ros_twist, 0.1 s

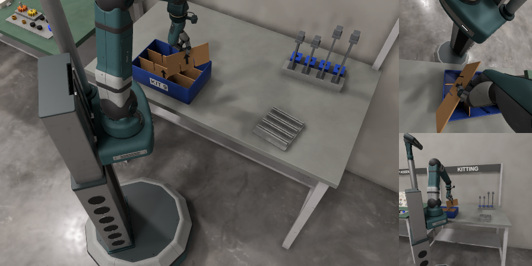R 360 276 226, 60 4 -80, -80 -6 -60, 0, tips 36 60 112, 21 48 120, 5 40 64. Base. Camera 98 -779 1142, 17 57 -81, 96 -27 1

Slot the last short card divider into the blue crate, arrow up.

twist: {linear: {x: -0.137, y: 0.193, z: -0.013}, angular: {x: -0.01, y: 0.01, z: 0.66}}
gripper: {position: 0.000}
thumb: {thumb_x: 0.000, thumb_y: 0.000, thumb_z: 0.000}
index: {index_x: 0.000, index_y: 0.000, index_z: 0.000}
middle: {middle_x: 0.000, middle_y: 0.000, middle_z: 0.000}
cmd_vel: {linear: {x: 0.000, y: 0.000}, angular: {z: 0.00}}
